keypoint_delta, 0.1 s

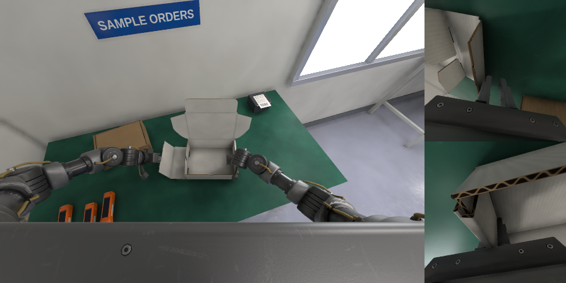R 125 811 397, 1 91 41, -100 0 1, 9. L -277 792 398, 37 84 39, -93 34 15, 18. Base. Head 0 57. Camera 840, 0 84 54, 100 0 0

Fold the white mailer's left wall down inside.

R499504499496499504505499504 L512480505491506503534483493 B500500500 E500500
